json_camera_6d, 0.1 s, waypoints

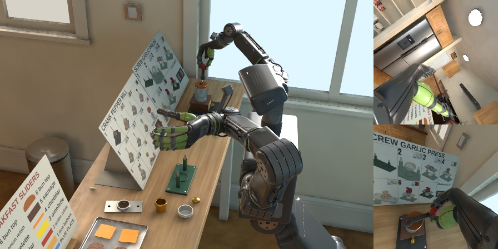R 78 -267 2347, -19 90 38, -71 -39 58, 14, tips 15 32 124, 24 62 126, 6 60 125, -10 42 56, -22 42 51. L -71 -7 1354, -98 -17 -7, 2 -48 88, 96, tips 15 12 123, 21 -106 124, 4 -106 125, -13 -107 122, -28 -104 102. Base. Camera 1291, 1 -83 -56
{"right": {"position": [0.078, -0.267, 2.347], "rotation": [-0.676, 0.163, -0.719, -0.713, -0.395, 0.580], "gripper": 0.014, "thumb": [0.015, 0.032, 0.124], "index": [0.024, 0.062, 0.126], "middle": [0.006, 0.060, 0.125], "ring": [-0.010, 0.042, 0.056], "little": [-0.022, 0.042, 0.051]}, "left": {"position": [-0.071, -0.007, 1.354], "rotation": [0.178, -0.861, -0.477, 0.022, -0.481, 0.877], "gripper": 0.096, "thumb": [0.015, 0.012, 0.123], "index": [0.021, -0.106, 0.124], "middle": [0.004, -0.106, 0.125], "ring": [-0.013, -0.107, 0.122], "little": [-0.028, -0.104, 0.102]}, "base": [0.000, 0.000, 0.000]}

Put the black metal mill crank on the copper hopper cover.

{"right": {"position": [0.084, -0.289, 2.384], "rotation": [-0.688, 0.164, -0.706, -0.699, -0.408, 0.587], "gripper": 0.000, "thumb": [0.018, 0.049, 0.119], "index": [0.022, 0.051, 0.123], "middle": [0.006, 0.053, 0.122], "ring": [-0.010, 0.043, 0.056], "little": [-0.021, 0.042, 0.051]}, "left": {"position": [-0.071, -0.006, 1.354], "rotation": [0.177, -0.860, -0.478, 0.022, -0.482, 0.876], "gripper": 0.096, "thumb": [0.015, 0.012, 0.123], "index": [0.021, -0.106, 0.124], "middle": [0.004, -0.106, 0.125], "ring": [-0.013, -0.107, 0.122], "little": [-0.028, -0.104, 0.102]}, "base": [0.000, 0.000, 0.000]}
